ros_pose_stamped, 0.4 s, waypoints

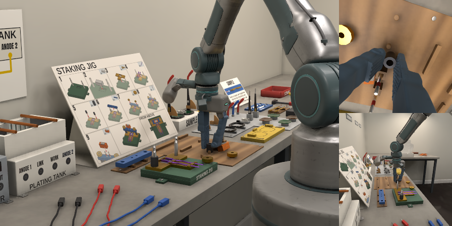R 576 -114 22, 0 -1 -100, 91 42 0, 19. Base. Camera -689 866 454, 81 -55 -21, -56 -83 -1
pose: {position: {x: 0.5756, y: -0.1145, z: 0.0224}, orientation: {x: 0.539, y: 0.842, z: -0.003, w: 0.000}}
gripper: {position: 0.0186}
base: {forward: 0.0000, left: 0.0000, turn_left: 0.000}

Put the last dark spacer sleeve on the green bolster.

pose: {position: {x: 0.5707, y: -0.0999, z: 0.0526}, orientation: {x: 0.526, y: 0.850, z: 0.000, w: 0.001}}
gripper: {position: 0.0001}
base: {forward: 0.0002, left: 0.0000, turn_left: 0.000}
